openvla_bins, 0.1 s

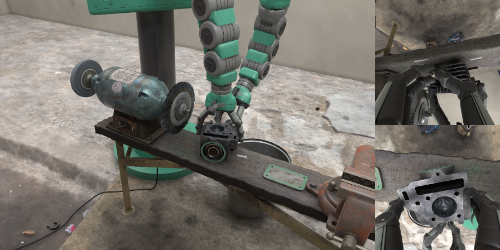R 102 25 989, 2 85 52, -92 -19 35, 121, tips 0 -70 146, 12 66 147, -12 70 146. L 127 0 1081, -48 87 -12, 70 30 -65, 2, tips 0 3 143, 12 -21 146, -12 -11 143. Camera 1059, 0 -85 -53

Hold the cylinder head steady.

128 128 128 128 128 128 215 128 128 128 128 128 128 128 128 128 128 128 128 124 136 116 0 128 128 128 128 128 128 128 128 128
